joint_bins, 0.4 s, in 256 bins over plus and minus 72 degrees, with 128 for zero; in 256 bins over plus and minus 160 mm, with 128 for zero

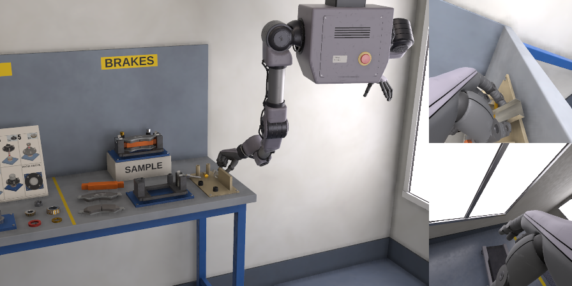R joints 53 5 40 -30 -111 117, 589 -424 1178, 3 -1 -100, -61 -79 -1, 96, tips 15 -12 123, 26 105 124, 5 106 125, -16 106 122, -40 102 103. L joints 3 -3 51 -75 -47 65, 427 356 879, -14 56 -82, -91 -40 -12, 9, tips 14 -31 124, 22 -65 125, 5 -45 63, -12 -43 55, -28 -40 51. Torso joints 714. Base. Camera -1898 726 1783, 94 -14 -31, -14 -99 1

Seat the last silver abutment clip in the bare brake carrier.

128 128 128 128 128 128 255 128 128 128 128 128 128 128 128 128 128 128 128 128 128 128 125 127 147 140 122 108 0 129 129 128 128 128 128 128 128 128 128 128 128 128 128 128 128 128 128 128
